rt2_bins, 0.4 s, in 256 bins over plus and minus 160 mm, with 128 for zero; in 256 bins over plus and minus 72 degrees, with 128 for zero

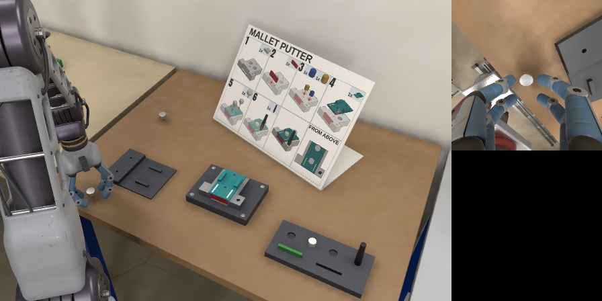R 598 238 32, -6 -12 -99, 87 -50 0, 34, tips 18 -25 147, 18 25 146, -18 25 147, -18 -25 147. Base. Camera 108 -421 842, 65 36 -67, 48 -88 -1

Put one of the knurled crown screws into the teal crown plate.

0 128 128 127 128 128 128 222 128 135 128 128 121 128 128 122 128 128 134 128 128 128 128
